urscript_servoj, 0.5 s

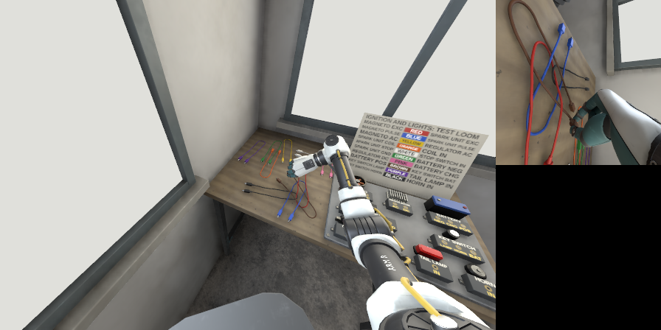R joints 40 36 71 79 -94 -121, 580 -365 44, 59 17 -79, -28 96 0, 0, tips 15 36 124, 17 57 126, 7 45 63, -10 42 56, -22 42 51. Torso joints 306. Base. Camera 107 -27 592, 71 -20 -67, -25 -97 1
servoj([0.7001, 0.6209, 1.2307, 1.3871, -1.6423, -2.1050])
rq_move(254)
set_thumb([0.015, 0.036, 0.124])
set_index([0.017, 0.057, 0.126])
set_middle([0.007, 0.045, 0.063])
set_ring([-0.010, 0.042, 0.056])
set_little([-0.022, 0.042, 0.051])
set_torso([0.306])
set_base([0.000, 0.000, 0.0000])

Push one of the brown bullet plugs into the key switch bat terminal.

servoj([0.7401, 0.7287, 1.4242, 1.5101, -1.6679, -1.9069])
rq_move(255)
set_thumb([0.017, 0.051, 0.120])
set_index([0.018, 0.042, 0.121])
set_base([0.000, 0.000, 0.0002])
